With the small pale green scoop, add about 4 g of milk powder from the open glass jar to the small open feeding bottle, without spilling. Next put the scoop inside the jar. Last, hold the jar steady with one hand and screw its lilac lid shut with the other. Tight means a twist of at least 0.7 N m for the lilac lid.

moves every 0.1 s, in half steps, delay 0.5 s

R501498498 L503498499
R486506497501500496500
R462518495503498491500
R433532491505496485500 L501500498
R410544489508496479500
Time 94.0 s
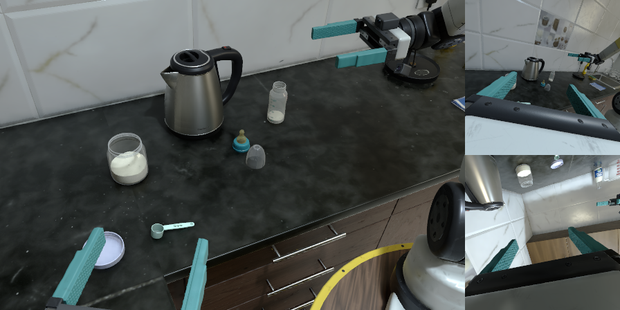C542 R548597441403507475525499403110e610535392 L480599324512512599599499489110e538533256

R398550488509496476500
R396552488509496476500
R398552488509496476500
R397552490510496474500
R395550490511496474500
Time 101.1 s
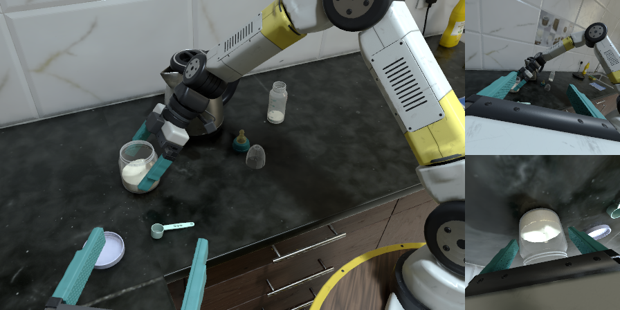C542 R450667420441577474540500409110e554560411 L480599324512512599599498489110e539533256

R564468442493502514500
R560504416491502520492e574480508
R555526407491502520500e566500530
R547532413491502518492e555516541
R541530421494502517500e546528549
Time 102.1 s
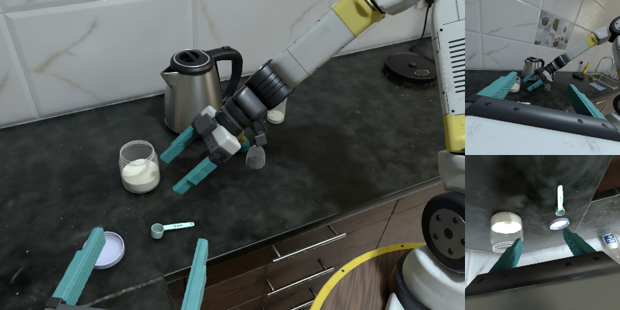C542 R475653398426561471537500407086e584547411 L480599324512512599599498488110e538533256

hold
R500498500500498500492
hold
R503498499502500501492
hold
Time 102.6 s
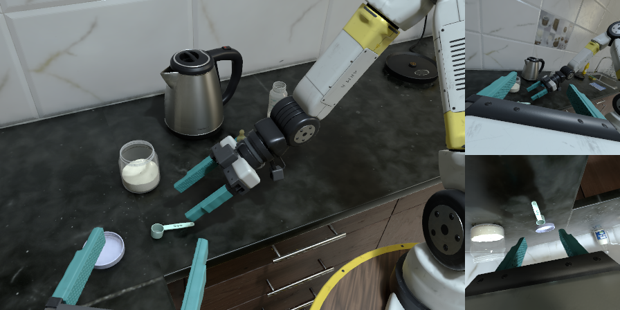C542 R480657388422554469536500407062e586550415 L480599324512512599599498489110e538533256

R503498499500500500493
hold
hold
R486536493500500500492
R471570487500498500500
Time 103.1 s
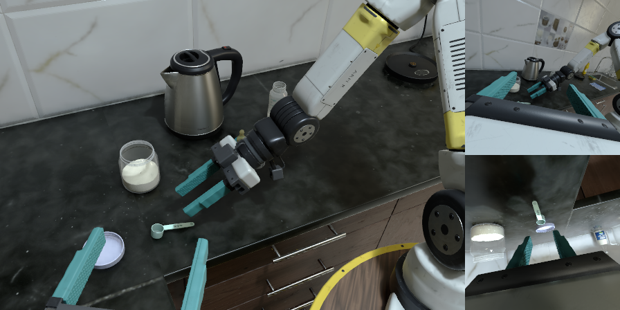C542 R480657388422554469537500407046e586550415 L480599324512512599599498489110e538533256

R476574489500498500495
R491556495
R501528498
R503506499
hold
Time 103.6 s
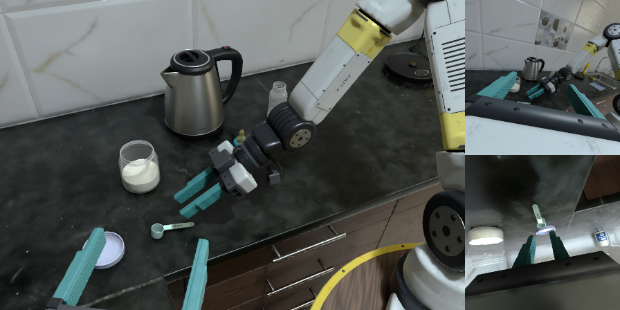C542 R477665387422554468538500407031e579556420 L480599324511512599599498489110e538533256

hold
hold
hold
R500500500
R498504499
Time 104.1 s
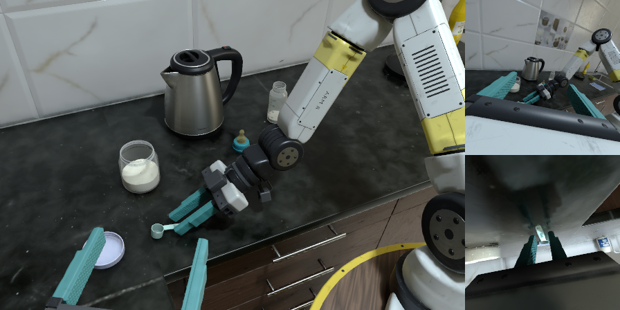C542 R475673387422554468538500407026e574561423 L480599324512512599599498489110e539533256

R498506499
R500506500
R500506500
R501506498
R503498499
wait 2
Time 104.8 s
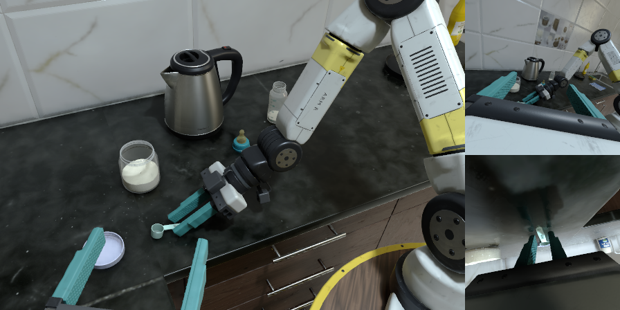C542 R475674387422554468538500407026e572563423 L480599324512512599599498489110e538533256

hold
hold
R500498500
R500498500500500500473
hold
hold
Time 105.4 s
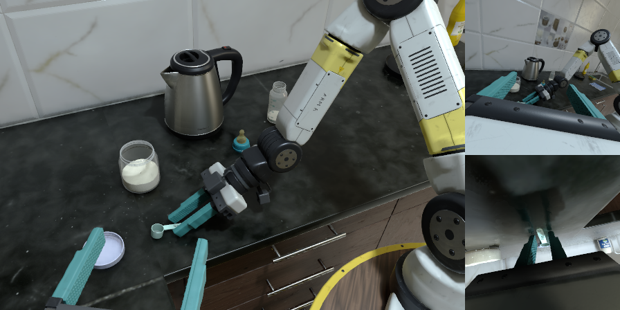C542 R475674387422554468538500407026e572563424 L480599324512512599599498489110e538533256

hold
hold
hold
hold
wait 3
R501500498
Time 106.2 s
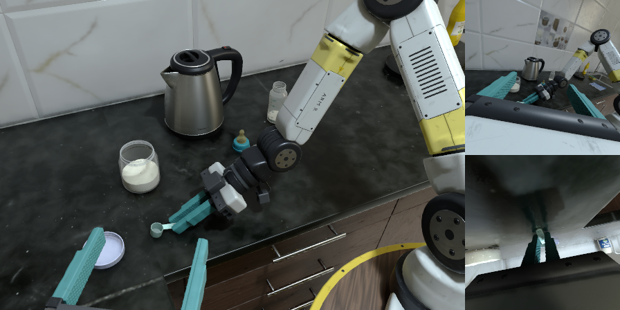C542 R474674387422554468538500407011e572563424 L480599324512512599599498489110e538533256

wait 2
R501472498
R501444498
R499420502504496495500
R497408509507494492500
R492428516509494488500
R489458519511494487500
R488470521512492485500
R491470518512492485500
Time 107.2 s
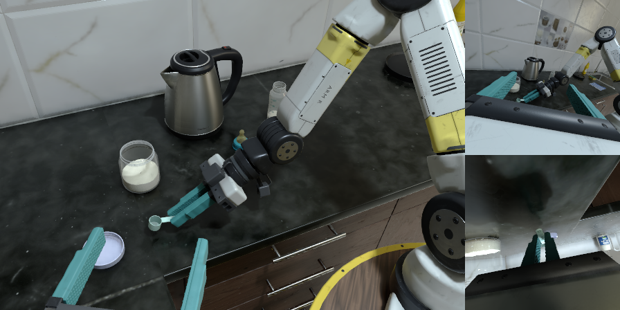C542 R474663387424556468539500408011e578555418 L480599324512512599599498488110e538533256

R493470519512492485500
R489466524513490481500
R484456532520488473500
R481450540524486468500
R480452550528482463500
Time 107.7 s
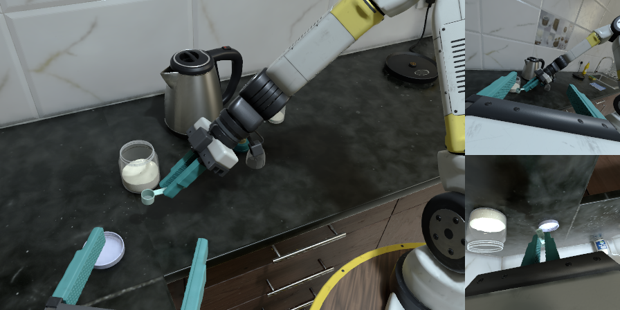C542 R471650392433568470545505411011e579542403 L480599324512512599599498489110e538533256

R476458559532480458500
R472478564535478457500
R472500564537478456500
R472514564537478456500
R473516563535478457500
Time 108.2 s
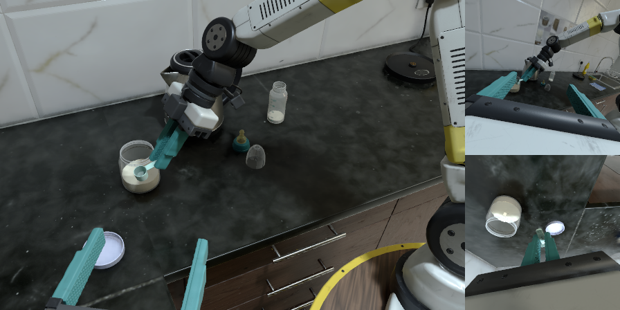C542 R466638402457587477559508419011e568538389 L480599324511512599599498489110e538533256

R476516553528480463500
R484512539523484472500
R492508523514490484500
R499504508505496493500
hold
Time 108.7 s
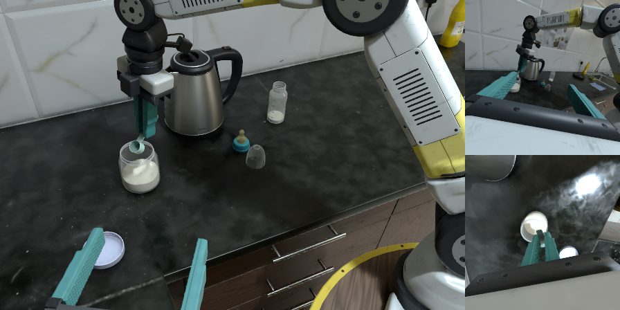C542 R458637421498600505576504436011e540552386 L480599324511512599599498489110e539533256

hold
R503502499
hold
hold
hold
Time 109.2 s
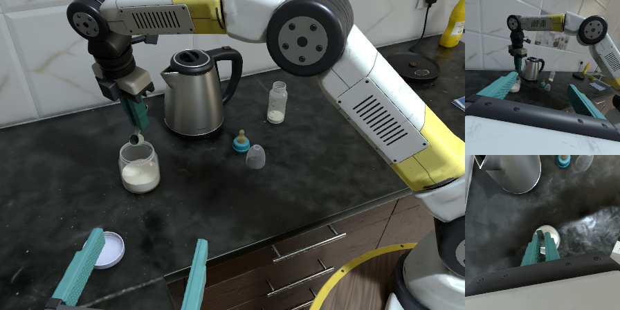C542 R455638427511598516581500442011e530562384 L480599323511512599599498489110e539533256

R504502499
hold
R502498501
hold
R503500499503500499500
R501506496511500493500
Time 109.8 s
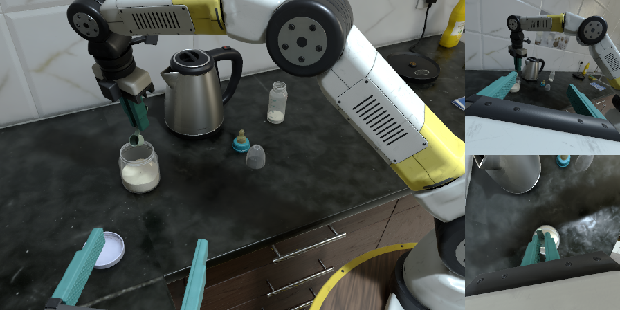C542 R455639426511598516581500442011e530562384 L480599324512512599599498489110e539533256

R500512494520500486500
R499516491528500480500
R499524491532500477500
R498540493529500479500
R499554496523500483500
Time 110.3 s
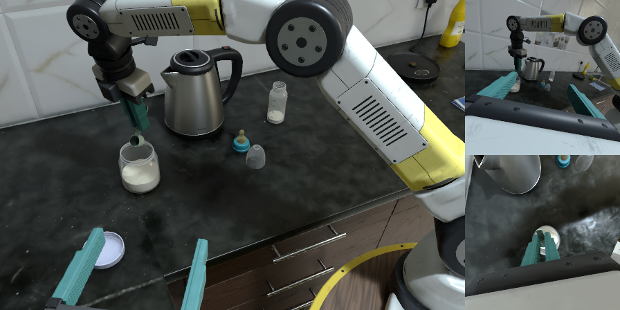C542 R455639426514597519581500442011e528562383 L480599324512512599599498489110e539533256

R501562498517500489500
R502562501511500493500
R507552505
R507538505497498503500
R503522499484500514500
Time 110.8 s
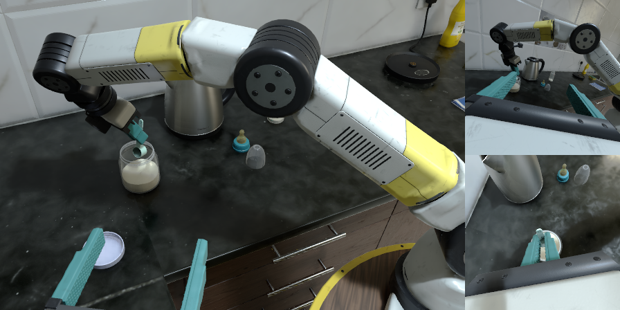C542 R454649424531585542581499442011e517573372 L480599324512511599599498489110e539533256

R497512490471500521500e530472547
R494508487463500525500
R494504487463500527500
R492502487463500527500
R493496489466500524500
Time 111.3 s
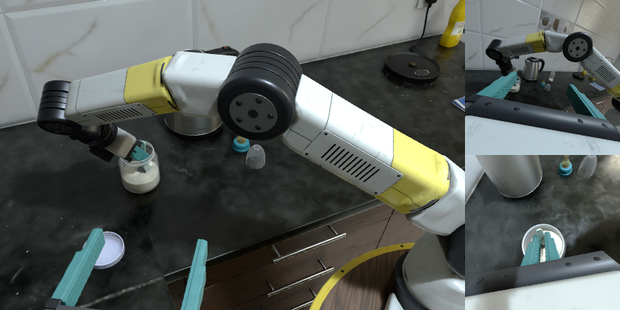C542 R454662425530585543581500442011e515576372 L480599323512511599599498489110e539533256

R499480496474500520500
R504464501480500514500
R508454507486500510500
R510450512486500510500
R515452516477500515500
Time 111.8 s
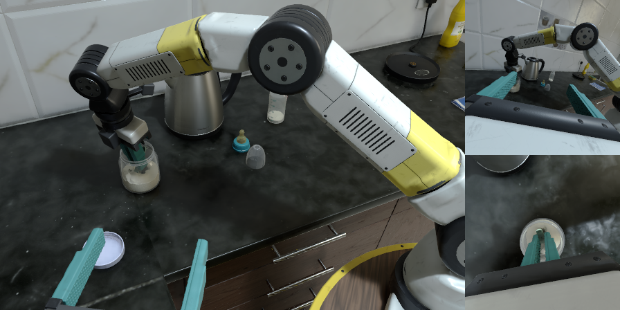C542 R452663421509599512581500442011e526568387 L480599323512512599599498489110e539533256

R515460518469500521500
R515464518465500526500
R512466515468500524500
R509468510474500520500
R507476505480500514500
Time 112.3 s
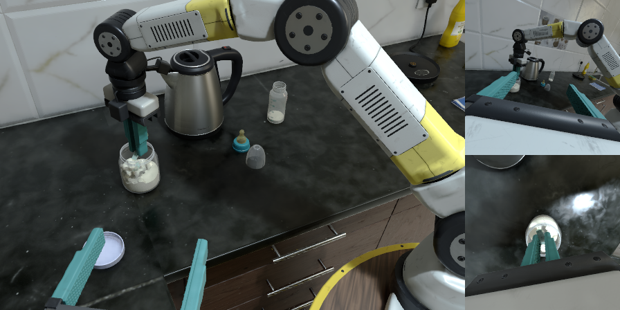C542 R454651424496600494581500442011e536562395 L480599324512511599599498488110e539533256

hold
R503496499497500501500
hold
hold
hold
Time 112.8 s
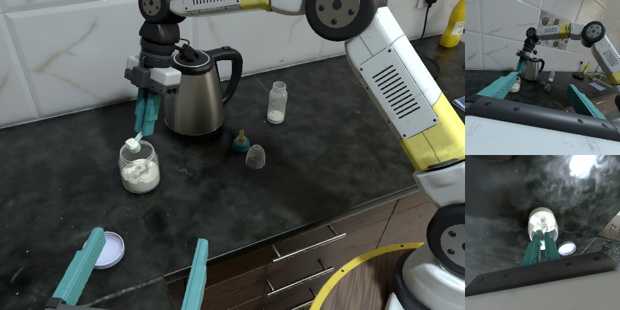C542 R456643427477592469581500442011e547561407 L480599324512512599599498489110e539533256

hold
R503498499
hold
hold
R519496511500502500500
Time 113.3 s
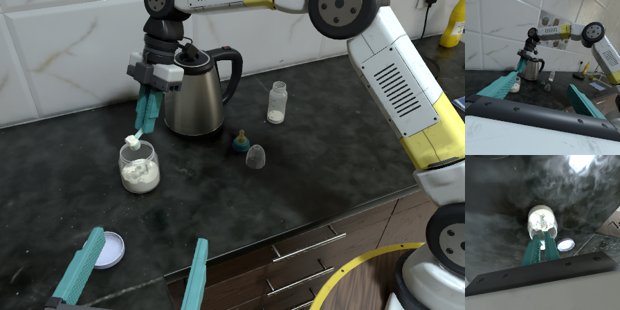C542 R456642427477592467581500442011e547561407 L480599324512512599599498489110e539533256

R541496528500504500500
R561494543500504500500
R573494552500506500500
R578492556500506500500e548488521
R579494556500506500500
R579494558498506499500
R578494556498506499500
R578494556500506500500
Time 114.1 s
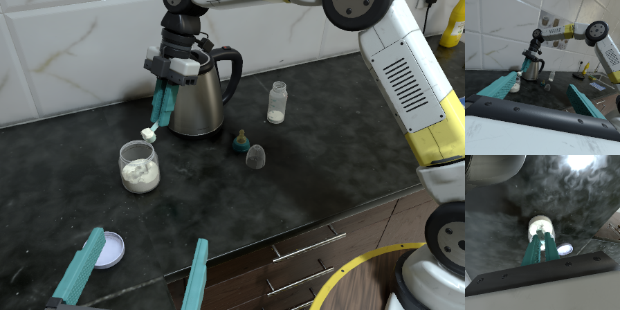C542 R468642436475592469579500439011e556557409 L480599324512512599599498488110e539533256

R578494556500506500500
R578492556501506498500
R578494556501506498500
R578494556500506500500
R578494556500506500500
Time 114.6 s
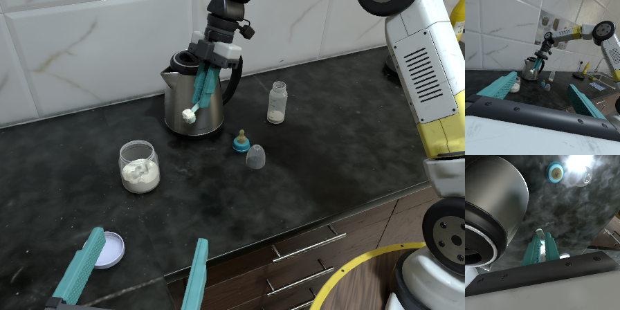C542 R489640452473591469575500434011e568554413 L480599324512512599599498488110e538533256

R578494556500506500500
R578494556500506500500
R578494556500506500500
R578494554500506500500
R576492553500506500500e531522526
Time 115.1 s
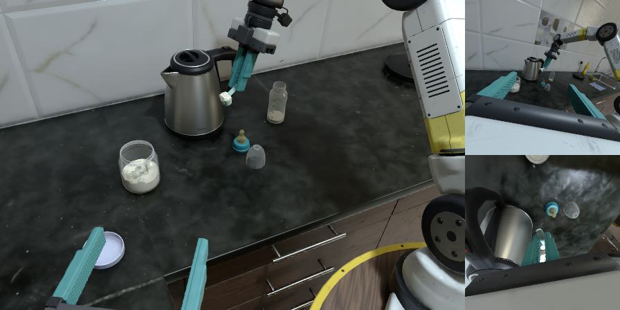C542 R510639468472592471571500430011e577554417 L480599324512512599599498488110e538533256

R576492555500506500500
R578494556500506500500
R575494553500506500500
R562496541
R543496528503502499500
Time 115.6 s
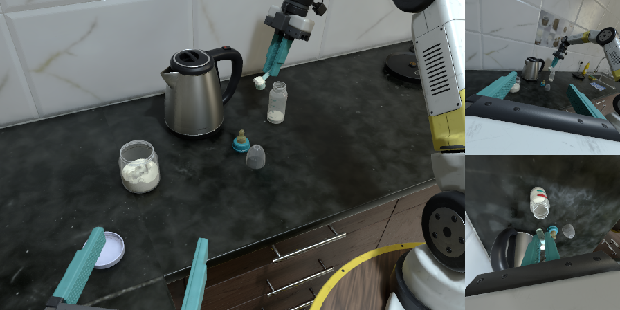C542 R532637484470591473567500426011e586558423 L480599324512512599599498489110e538533256

R522496515503502499500
hold
hold
hold
hold
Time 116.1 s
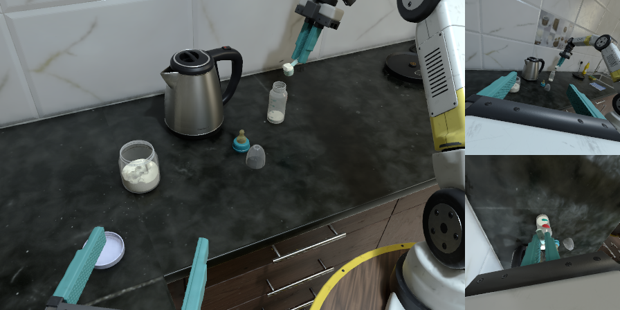C542 R549636497469592474564500423011e591565430 L480599324512512599599498489110e538533256

hold
hold
hold
R490500486
R477504475
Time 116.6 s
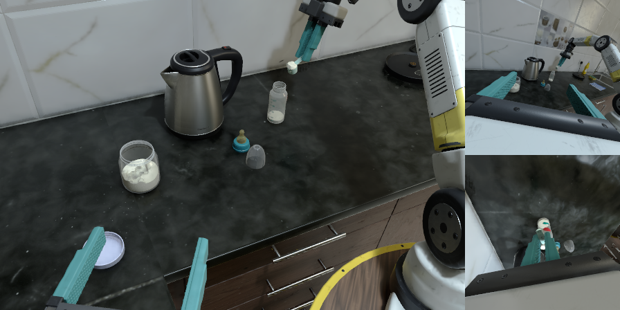C542 R550636498469592475564500423011e591566430 L480599324512512599599498489110e538533256

R469508469503498503500
R469510469508494507500
R479506482517488512500
R489498494527482518500
R497496501531480520500
R497496501531480520500
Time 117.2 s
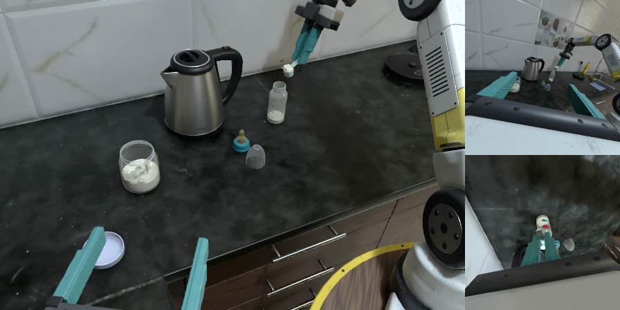C542 R545638494469592475564501423011e591562427 L480599324512512599599498489110e538533256

R495496502530480522500
R495496502530480522500
R497496501532480518500
R498496499532480516500
R496496499533480514500
